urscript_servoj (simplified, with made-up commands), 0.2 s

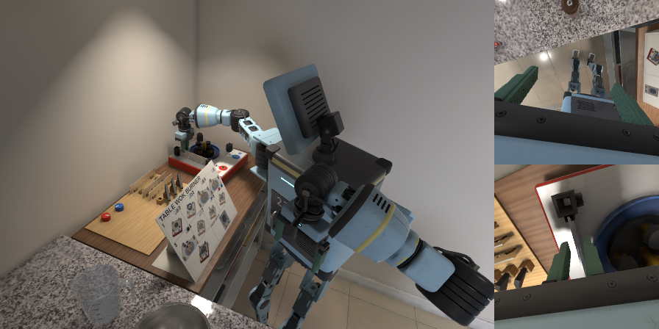R joints 98 115 -96 65 -85 83 18, 73 -820 1007, 0 0 -100, -93 -37 0, 20. L joints 133 41 -84 112 125 -105 78, 326 166 1287, 0 0 -100, 0 -100 0, 110. Torso joints 506. Base. Camera 762 402 1825, -59 -60 -54, -76 65 10
right: servoj([1.7060, 2.0040, -1.6746, 1.1306, -1.4914, 1.4514, 0.3073])
right: rq_move(208)
left: servoj([2.3296, 0.7123, -1.4626, 1.9619, 2.1809, -1.8263, 1.3551])
left: rq_move(0)
set_torso([0.506])
set_base([0.000, 0.000, 0.0000])

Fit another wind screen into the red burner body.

right: servoj([1.6705, 2.0015, -1.5919, 1.1356, -1.4987, 1.5079, 0.3439])
left: servoj([2.3292, 0.7113, -1.4630, 1.9606, 2.1804, -1.8262, 1.3546])
set_base([0.000, 0.000, 0.0002])
